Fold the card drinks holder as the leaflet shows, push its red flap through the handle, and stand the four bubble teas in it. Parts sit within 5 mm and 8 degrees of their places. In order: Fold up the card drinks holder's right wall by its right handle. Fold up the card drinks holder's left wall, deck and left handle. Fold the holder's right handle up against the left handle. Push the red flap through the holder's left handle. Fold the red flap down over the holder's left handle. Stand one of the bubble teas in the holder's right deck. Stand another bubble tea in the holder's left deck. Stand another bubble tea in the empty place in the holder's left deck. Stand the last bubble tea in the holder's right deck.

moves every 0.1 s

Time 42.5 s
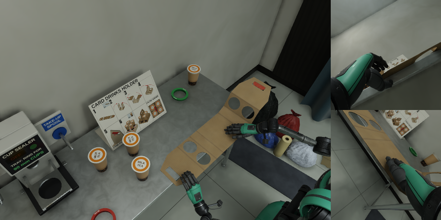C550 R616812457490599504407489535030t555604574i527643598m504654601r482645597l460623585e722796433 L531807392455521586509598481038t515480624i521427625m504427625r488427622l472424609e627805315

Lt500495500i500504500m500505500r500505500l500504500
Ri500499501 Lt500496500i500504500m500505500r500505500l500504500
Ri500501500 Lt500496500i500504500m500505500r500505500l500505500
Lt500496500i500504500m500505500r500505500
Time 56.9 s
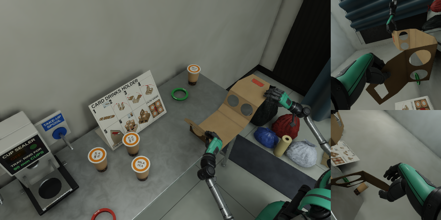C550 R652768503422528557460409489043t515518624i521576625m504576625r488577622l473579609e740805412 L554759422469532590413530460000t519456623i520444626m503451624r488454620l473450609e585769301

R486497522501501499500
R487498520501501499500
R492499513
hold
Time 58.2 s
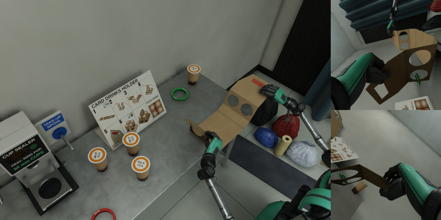C550 R648767510423528558459410489028t515524624i521568625m504566625r488567622l472569609e735803419 L554759422469532590413530460000t519456623i520444626m503451624r488454620l473450609e585769301

Rt500503500i500495500m500495500r500495500l500495500
Rt500503500i500495500m500495500r500495500l500495500
Rt500503500i500495500m500495500r500495500l500495500 Lm499504498
Rt500504500i500495500m500495500r500495500l500495500
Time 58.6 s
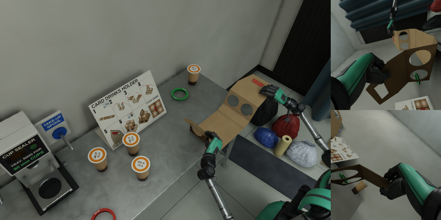C550 R648767510423528558459410489019t515527624i521561625m504560625r488561622l472563609e735803419 L554759422469531590413530460000t519456623i520444626m505451625r488454620l473450609e585769301

Rt500504500i500495500m500495500r500495500l500495500
Rt500504500i500495500m500495500r500495500l500495500 Lm501506497
Rt499504500i500495500m500495500r500495500l500495500 Lm501507496
Rt499504500i500495500m500495500r500495500l500495500
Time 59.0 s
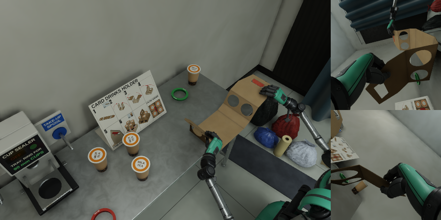C550 R648767510423528558459410489008t515532624i521555626m504554626r488555622l472557609e735803419 L554759422469531590413530460000t518456623i520444626m504450625r488454620l473450609e585769301

Rt500504500i500495500m500495500r500495500l501495500 Lm500506497
Rt500504500i500496500
Rt500505501
Rt500505500
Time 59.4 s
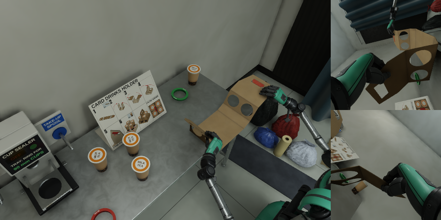C550 R648767510423528558459410489001t515536625i521552626m504551626r488551622l473553609e735803419 L554759422469531590413530460000t518456623i520444626m504450625r488454620l473450609e585769301

Rt501507497i500495498m500497498r500496500l500496500
Rt502519492i499488495m500493496 Lm501507496
Rt504530485i498482491m501490494
Rt504532484i498482491r501495497
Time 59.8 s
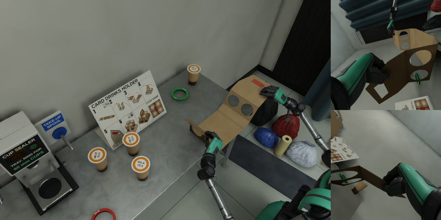C550 R648767510423528558459410488000t515538624i521550625m505549625r487548622l473549609e735803419 L554759422469531590413530460000t518456623i520444626m504450625r488454620l473450609e585769301

R499498498501500499500t504532483i498482491m501490495r501495497 L501499501
R491490491505500495500t504532484e511496509 L507498506499496500500
R483482483509500490500e517492516 L514495512499492499500
R479479479511500488500e517489519 L518494515499491499500
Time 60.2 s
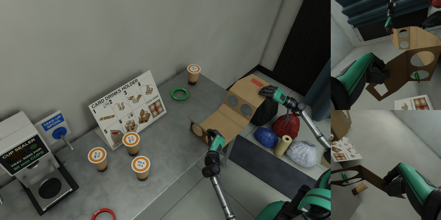C550 R643763505426530560450415481000t515538624i520550625m506549625r488547621l473549609e739801422 L558757426463533587417530454000t518456623i520445625m504450625r488454620l473450609e585768300

R478481477512500488500e512489519 L518494516499491500500
R476484476512500488500e505491517 L518496516499490500500
R475486476511500488500 L518498515499490500500
R477489477510500489500 L518498514499491500500
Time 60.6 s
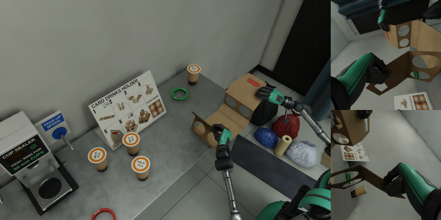C550 R633756496432532565436430468000t515538624i520550625m506549625r488547621l473549609e741798429 L565756432452534581424529442000t518457624i520446625m504449626r488452621l473450609e582762299

R478492478510501490500 L518499514500491500500i499522488r500503499e496494508
R478495478511501489500 L519501515500491500500e503516516
R477497478511500488500 L520502517500490500500
R477500478511500488500 L519503517501489500500i499520490r501506497
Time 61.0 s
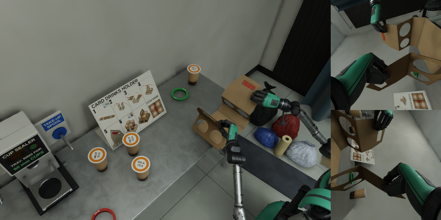C550 R624755487437533571426447459000t515538624i520550625m506549625r488547621l473549609e733797430 L573757438441534574432529433000t517458624i521447624m504449626r487451622l473450609e582766305

R477502478511500488500 L518504517501488500500
R477504477511500488500 L517505516501488501500
R478506478511500488500 L517506516501488501500r502508496
R485505485508500492500 L513505511501491501500
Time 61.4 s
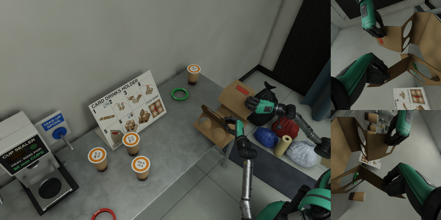C550 R614756478443531576419468452000t515538624i520550625m506549625r488547621l473549609e726797432 L580759444430532564443530423000t515460624i519448624m504448626r486451622l473450609e591782319

R493502494 L506502505
R499501499501500499500
hold
Li500517491r503510495
hold
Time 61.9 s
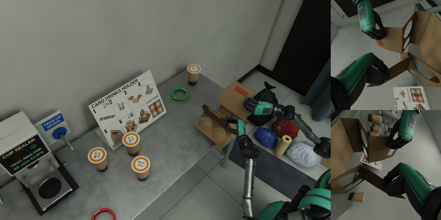C550 R614757477443531576418470451000t515538624i520550625m506549625r488547621l473549609e725797432 L580759445429532563444530422000t514460624i520449624m505448626r486451622l473450609e594785321

hold
R500500501 Li499515493
hold
hold
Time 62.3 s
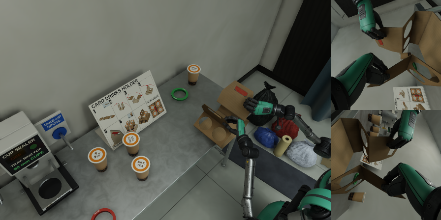C550 R614757477443531576418470451000t515538624i520550625m506549625r488547621l473549609e725796432 L580759445429532563444530422000t513460624i517449624m505449626r486451622l473450609e594785321

Li502518491
hold
Rt504536480i498480490 Lt496479491i502514494m500506498r502507497
Rm499490495 L501499501t498495498i498504498m500501499r501502499
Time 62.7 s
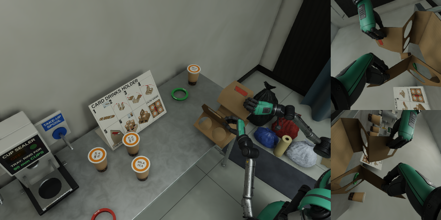C550 R614757478443531576418470451000t515538624i521550625m506549625r488547621l473549609e725796432 L580759445429532563444530422000t513461624i521449624m504449626r486451622l473450609e594785321

Rt504537480 L501498502t499500500i496499500m500499500r500499500l500499500
L501498503t500500499i496497500m500498500r500498500l500498500
R500500500500501500500i497480490m503492496 L502498502t500500499i498497500m500497500r500498500l500497500
L502498502t500501499i499497500m500497500r500498499l500497500
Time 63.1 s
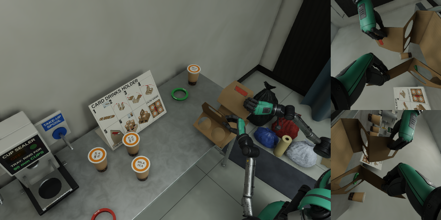C550 R614757478443531576418470451000t515538624i522550625m502549625r488547621l473549609e725797432 L580758446429532563445530422001t512463624i517447624m504447626r486448623l473449609e594785323

L502497502501501499500t501505500i500492501m500491500r501492499l500494500
Rm501490494 L500496501503503495500t502512500i501485502m500487500r501482499l499485500
L499494500504504491500t503518499i501483501m500481501r502478499l499480501
R500500500t504535480i498478489 L499493500505505490500t502518500i501482501m500482500r501481500l499480501
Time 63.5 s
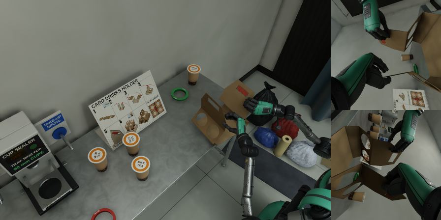C550 R614757478444531577418470452000t515539624i521550626m502548625r488547621l473549609e724797432 L581757447433534566444536425026t514474624i517434625m504433626r487432622l472435609e593784322

Rm503492496 L499493500506506490500t501517500i503480500m500483499r501484500l500482500
L499494500506506489500t500516500i503479500m500484498r500485500l500484500
L498493499506506489500t500517500i503480500m500483499r500483500l501484498
Ri498477488m501490494 L498493499506506490500t500517500i501482500m500482500r500482500l501486496
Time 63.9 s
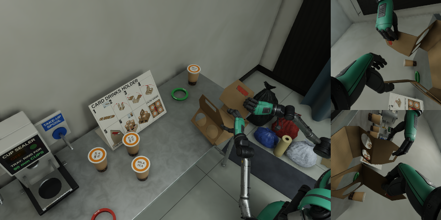C550 R614757478444531577418470452000t516539623i520551626m504549625r488547621l473549609e724797432 L581754447445538574445550433070t515495624i520408626m504412625r487411622l472411609e591782320

L498493499506506490500t501517498m500482500r500485500l500486494
L499493499506506490500t501511499i500493499
L498493499507506490500i500496499r500493500l499493496
L498493499507506490500t500502500l499496498
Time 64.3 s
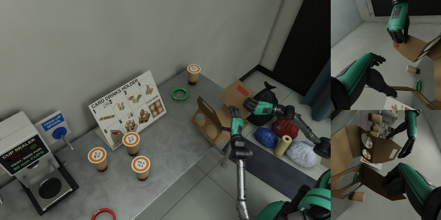C550 R614757478444531577418470452000t515539623i521550626m502548625r488547621l473549609e724797432 L581751447457538582448564443096t515512623i521395625m504394625r487396622l472398604e589779317

L498494499507506490500
R501500500499499500500 L498493498507506491500
L499493498507506491500
R501500501500499500500t503535480m503491495r501498499 L498492498507506491500
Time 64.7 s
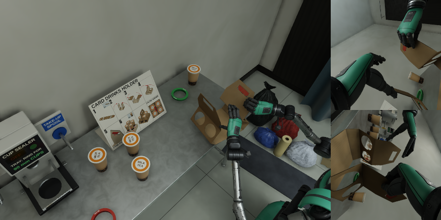C550 R614757478443531576418470451000t516539623i521550626m502548625r488546621l473549609e725796432 L581749446470535589453576455096t515513623i521394624m504394625r487393622l472396602e584771312

R500500500500498500500 L496493500507506490500e477445490
R500500500 L490495502505506489500
R500500500500498500500 L491497506503508489500
L490498507502509490500
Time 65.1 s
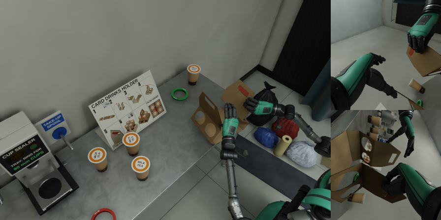C550 R614757478441531575420470449000t516539623i521550626m508549625r488547621l473549609e726796433 L578746448483531594462586465096t515513623i521394624m504394625r487393622l472396602e576751311

R501500501499498499500m497489494r500499500 L491498508502509491500
R501500501499498499500 L491498508502509491500
R500500501500498500500 L491498508502510490500
R500500500500498500500 L490498508503510490500
